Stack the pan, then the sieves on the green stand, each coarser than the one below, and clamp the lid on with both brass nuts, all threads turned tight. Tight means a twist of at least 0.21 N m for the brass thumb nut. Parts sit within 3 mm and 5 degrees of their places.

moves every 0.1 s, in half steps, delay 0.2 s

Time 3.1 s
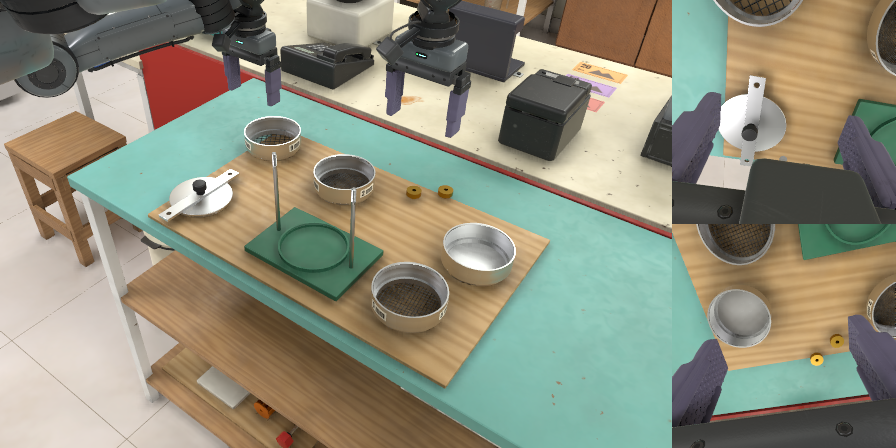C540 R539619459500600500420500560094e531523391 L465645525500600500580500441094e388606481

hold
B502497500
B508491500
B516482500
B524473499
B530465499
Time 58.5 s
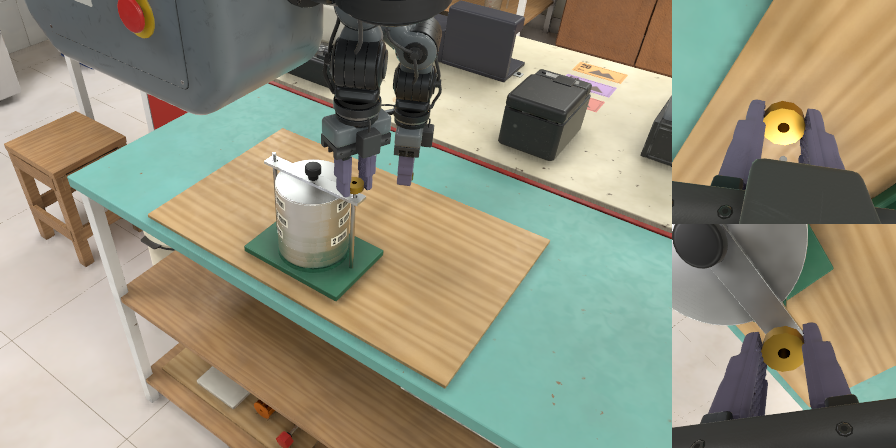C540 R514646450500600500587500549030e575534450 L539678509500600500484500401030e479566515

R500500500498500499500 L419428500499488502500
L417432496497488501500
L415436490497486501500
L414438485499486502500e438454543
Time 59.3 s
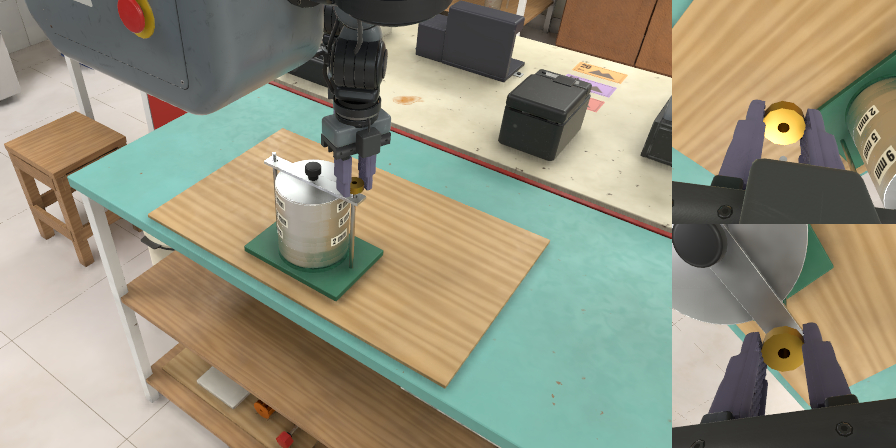C540 R514646450500600500587500549030e575534451 L504647505501600501503501400030e448547541

L422452443499486502500e481452510
L429460431498486503500e502464501
L438470420498486503500e529464494
L454480416498488503500e553474484
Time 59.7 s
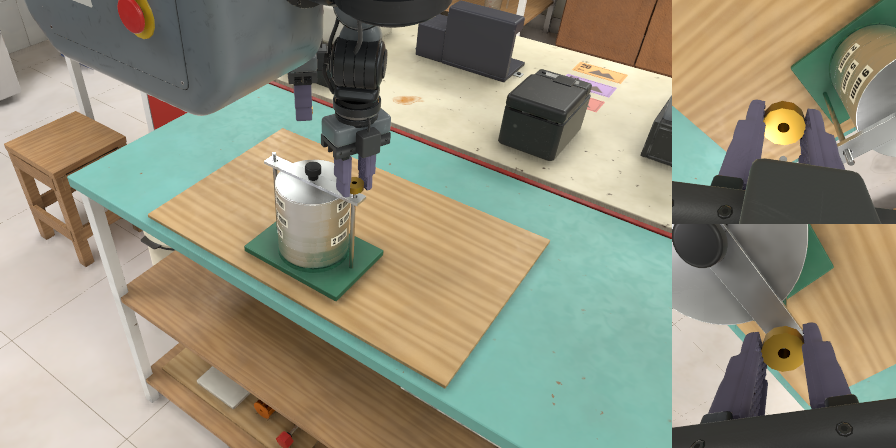C540 R514646450500600500587500549030e575534451 L487637493501600501513501401030e442539543

L467490421498490503500e559496481
L479496440499492502500
L489498463
L496500484
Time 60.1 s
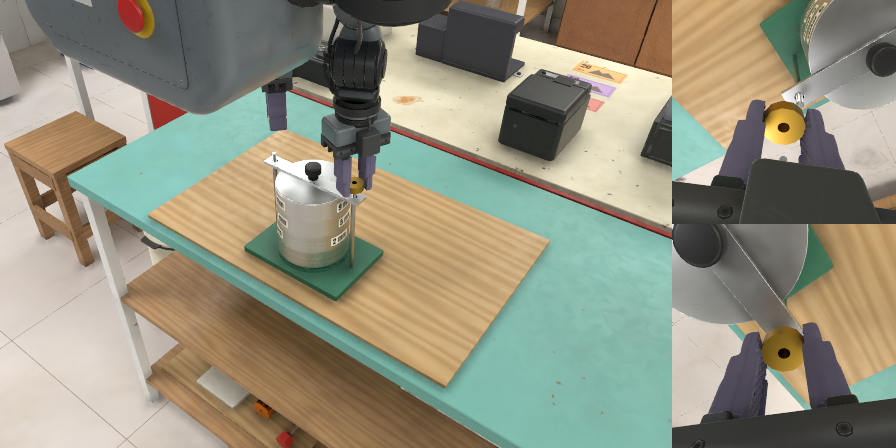C540 R514645450500600500587500549030e575534451 L480633477500600500521500402030e453536539

hold
L500500500
hold
L500502500500498500500
L500514500500492500500
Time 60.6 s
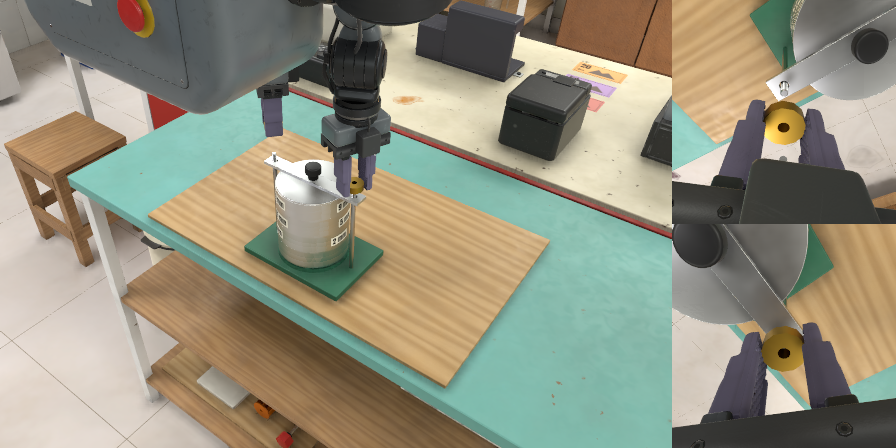C540 R514646450500600500587500549030e575534451 L479633475500600500521500402030e455537538

L500526500500486500500
L498540499500480500500
L498546499500478500500e488556500
L498534499500484500500e486550501
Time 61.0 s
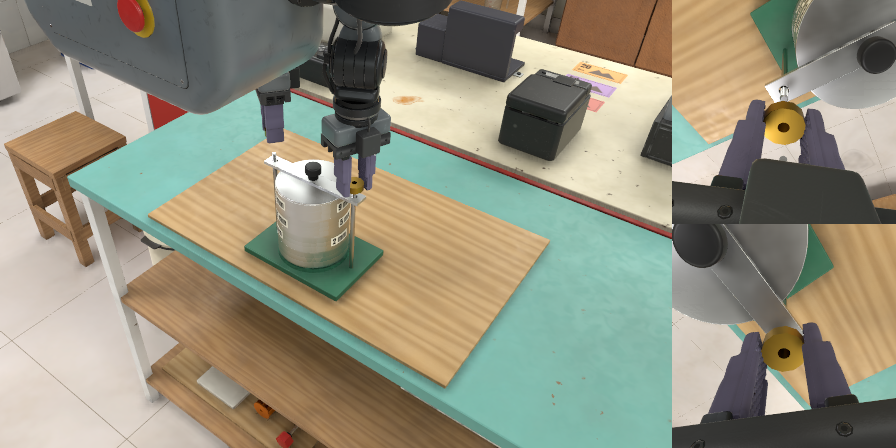C540 R514646450500600500587500549030e575534451 L479639475500600500531500405030e455542538

L498520499500492500500e492524502
L500514500
L500512500
hold
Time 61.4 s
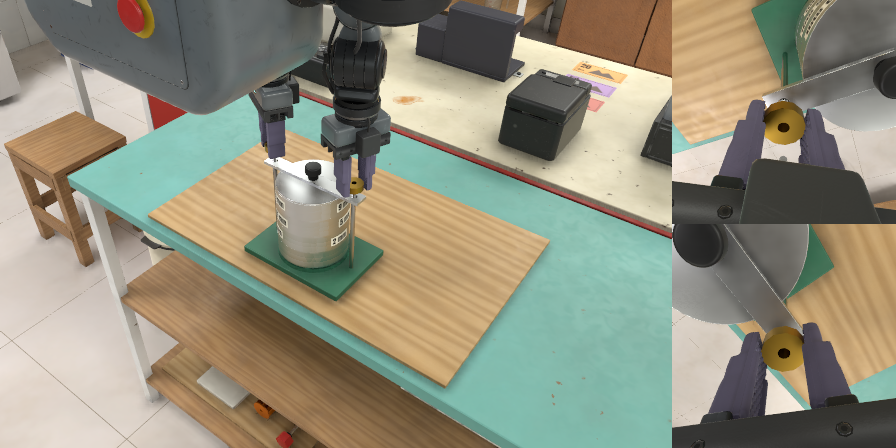C540 R514646450500600500587500549030e575534451 L479645475500600500538500407030e453549538

hold
L500500500
R500504500 L500504500
R500508500 L500508500
